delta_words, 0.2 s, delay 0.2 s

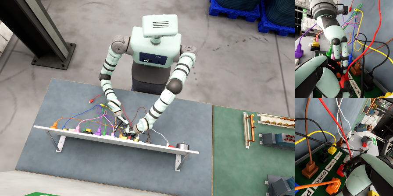R -105 1145 175, -21 34 -92, 97 0 -23, 60, tips 13 -10 103, 13 89 104, 5 36 62. L -55 1151 145, -6 87 -49, 98 -3 -18, 6, tips 14 -26 91, 15 -51 92, 5 -38 53. Base. Camera 1290, 6 93 35, 100 -6 0

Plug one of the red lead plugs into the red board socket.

R left 8 near 13 tipaway 0 close 1t501500501i500501499m500500499 L near 3 close 6t501478486i505520485m500500500 B500500500
